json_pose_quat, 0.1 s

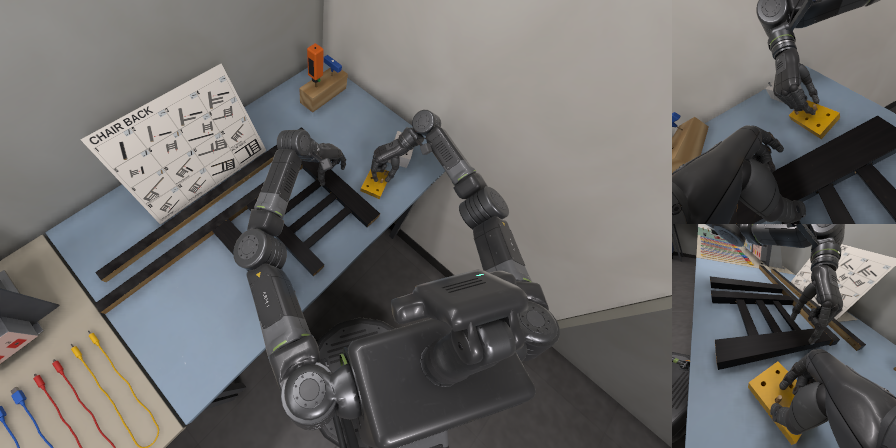R 603 -151 39, -33 9 -94, 25 97 1, 12, tips 15 28 124, 15 65 126, 7 44 74, -9 40 66, -21 39 59. L 640 11 64, -18 -10 -98, -49 87 0, 52, tips 15 -1 124, 15 -92 126, 6 -44 74, -10 -40 66, -21 -39 60. Base. Camera 87 212 930, 39 -17 -90, -26 -96 7
{"right": {"position": [0.603, -0.151, 0.039], "rotation": [0.172, -0.126, -0.977, -0.025], "gripper": 0.012, "thumb": [0.015, 0.028, 0.124], "index": [0.015, 0.065, 0.126], "middle": [0.007, 0.044, 0.074], "ring": [-0.009, 0.040, 0.066], "little": [-0.021, 0.039, 0.059]}, "left": {"position": [0.640, 0.011, 0.064], "rotation": [0.101, 0.251, -0.962, 0.027], "gripper": 0.052, "thumb": [0.015, -0.001, 0.124], "index": [0.015, -0.092, 0.126], "middle": [0.006, -0.044, 0.074], "ring": [-0.010, -0.040, 0.066], "little": [-0.021, -0.039, 0.060]}, "base": [0.000, 0.000, 0.000]}

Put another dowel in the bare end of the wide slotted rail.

{"right": {"position": [0.603, -0.151, 0.035], "rotation": [0.171, -0.126, -0.977, -0.024], "middle": [0.006, 0.044, 0.074], "ring": [-0.010, 0.041, 0.066]}, "left": {"thumb": [0.015, -0.002, 0.125], "middle": [0.006, -0.043, 0.074]}}
